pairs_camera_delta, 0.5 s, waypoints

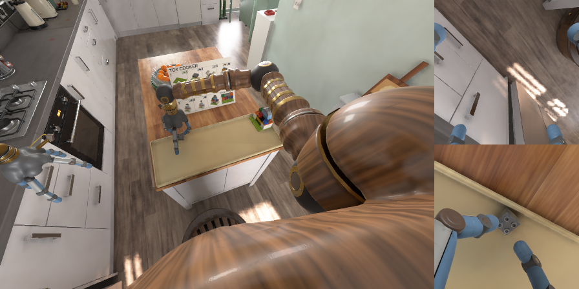R -224 -71 869, 0 53 85, 100 -5 4, 37, tips 0 -28 179, 146 0 157, 0 28 179, -146 0 158. L -683 134 628, 0 53 85, 91 -35 22, 195, tips 0 110 179, 110 0 179, 0 -110 179, -110 0 179. Camera 770, 0 -52 -85

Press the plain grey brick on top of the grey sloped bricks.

R: position x=+2 y=+3 z=+4 rotation rx=+0.0 ry=+0.0 rz=-0.1 grip=+1 thumb thumb_x=+0 thumb_y=+0 thumb_z=+0 index index_x=+0 index_y=+0 index_z=+0 middle middle_x=+0 middle_y=+0 middle_z=+0 ring ring_x=-1 ring_y=+0 ring_z=+0 | L: position x=+0 y=+0 z=+0 rotation rx=+0.0 ry=-0.1 rz=+0.1
